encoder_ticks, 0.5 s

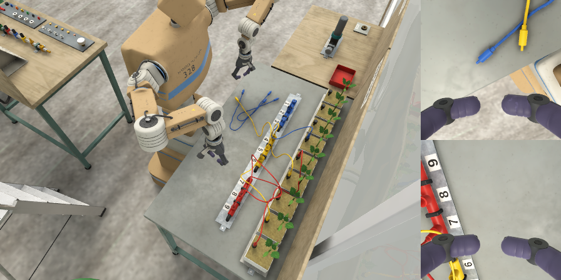R joints 118 51 -111 118 -81 12 -4, 363 -334 1039, 7 0 -100, -94 34 -7, 18, tips 0 -18 130, 0 17 130. L joints 113 27 -120 139 -63 -1 -105, 256 212 963, 0 0 -100, -52 -85 0, 18, tips 0 18 130, 0 -17 131. Torso joints 560. Base. Camera 583 -834 2083, -23 47 -85, 90 44 0
3393,2624,790,3391,1122,2181,1998,18,0,-18,130,0,17,130,3328,2355,683,3633,1336,2032,859,18,0,18,130,0,-17,131,560,0,0,2048

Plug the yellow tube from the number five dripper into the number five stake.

3393,2614,792,3391,1121,2183,2008,18,0,-18,130,0,17,130,3328,2365,679,3636,1337,2028,849,18,0,18,130,0,-17,131,560,4,-52,1987
